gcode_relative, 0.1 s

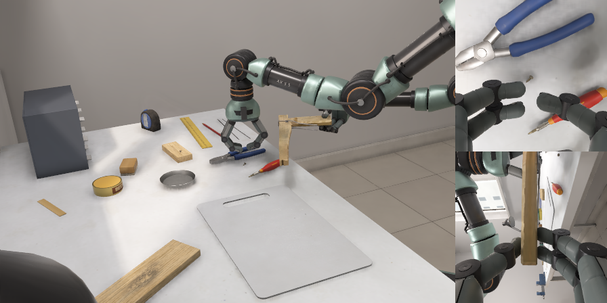R 440 8 839, 21 98 1, -1 1 -100, 9, tips 0 -14 145, 12 12 146, -12 11 146. L 612 210 805, 0 0 -100, -89 -46 0, 10, tips 0 14 129, 12 -14 131, -12 -13 131. Camera 149 1296 1302, 39 -83 -39, -91 -41 -6

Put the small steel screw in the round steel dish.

T1 G91 G1 X-0.1 Y0.1 Z-6.8 A0.0 B0.0 C0.0 S0.0
T2 G91 G1 X-0.1 Y0.0 Z-7.2 A0.0 B0.0 C0.0 S10.2
